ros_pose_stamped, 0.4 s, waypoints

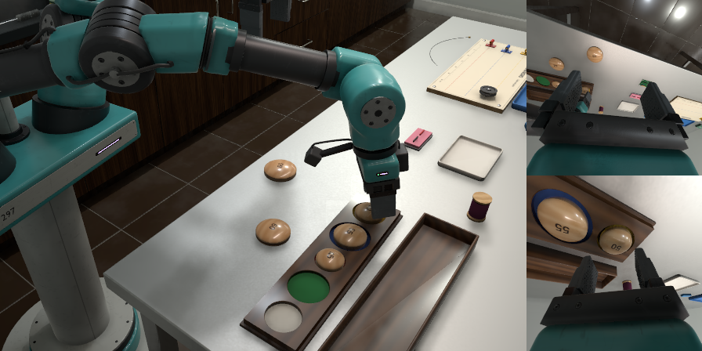R 823 97 57, 17 10 -98, -51 86 0, 60. L 539 211 272, 0 0 -100, 0 100 0, 94. Camera 969 -566 590, -39 70 -60, 87 49 0
right_pose: {position: {x: 0.8231, y: 0.0965, z: 0.0570}, orientation: {x: -0.262, y: 0.960, z: 0.025, w: 0.096}}
right_gripper: {position: 0.0601}
left_pose: {position: {x: 0.5395, y: 0.2108, z: 0.2722}, orientation: {x: 0.001, y: 1.000, z: 0.000, w: 0.001}}
left_gripper: {position: 0.0940}

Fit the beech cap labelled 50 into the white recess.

right_pose: {position: {x: 0.8241, y: 0.1033, z: 0.0457}, orientation: {x: -0.258, y: 0.961, z: 0.025, w: 0.100}}
